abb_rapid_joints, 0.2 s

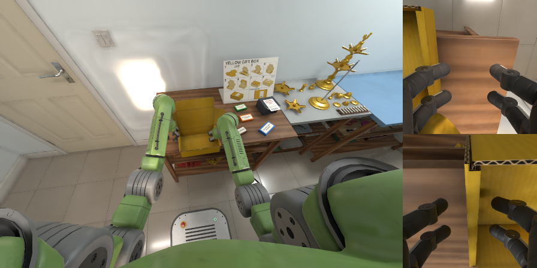R joints -3 -21 63 65 33 -105 -56, 547 -173 833, 34 2 -94, -4 100 0, 49, tips 18 -32 147, 18 32 147, -18 32 146, -18 -32 147. L joints -14 1 62 51 51 -147 -18, 542 115 897, 5 13 -99, -4 99 13, 44, tips 19 30 146, 18 -30 147, -18 -30 147, -18 30 147. Torso joints 688. Base. Head -8 55. Camera 105 -11 1524, 57 -8 -82, -14 -99 0
T_ROB_R: MoveAbsJ [-3.1,-21.4,63.1,65.2,33.0,-105.1,-56.1], vmax, fine, tool0;
T_ROB_R: g_MoveTo 48.5;
T_ROB_R: Set_thumb [18.3,-32.2,146.6];
T_ROB_R: Set_index [18.4,32.3,146.5];
T_ROB_R: Set_middle [-18.4,31.6,146.5];
T_ROB_R: Set_ring [-18.4,-32.2,146.5];
T_ROB_L: MoveAbsJ [-14.3,0.7,61.8,50.8,50.6,-146.6,-18.0], vmax, fine, tool0;
T_ROB_L: g_MoveTo 44.1;
T_ROB_L: Set_thumb [18.6,29.7,146.3];
T_ROB_L: Set_index [18.4,-30.4,146.7];
T_ROB_L: Set_middle [-18.4,-30.2,146.5];
T_ROB_L: Set_ring [-18.4,30.2,146.9];
Set_torso [687.7];
Set_base [0.0,0.0,0.0];
Set_head [-8.1,54.9];

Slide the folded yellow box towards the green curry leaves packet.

T_ROB_R: MoveAbsJ [-3.2,-21.7,63.3,65.5,32.9,-105.2,-56.0], vmax, fine, tool0;
T_ROB_R: g_MoveTo 39.2;
T_ROB_R: Set_thumb [18.3,-27.2,146.6];
T_ROB_R: Set_index [18.4,27.3,146.5];
T_ROB_R: Set_middle [-18.4,26.7,146.5];
T_ROB_R: Set_ring [-18.4,-27.2,146.5];
T_ROB_L: MoveAbsJ [-11.6,-8.8,62.8,65.0,47.4,-141.1,-24.4], vmax, fine, tool0;
T_ROB_L: Set_thumb [18.6,30.5,146.0];
T_ROB_L: Set_index [18.4,-30.1,146.7];
T_ROB_L: Set_middle [-18.4,-30.6,146.9];
T_ROB_L: Set_ring [-18.4,30.1,146.9];
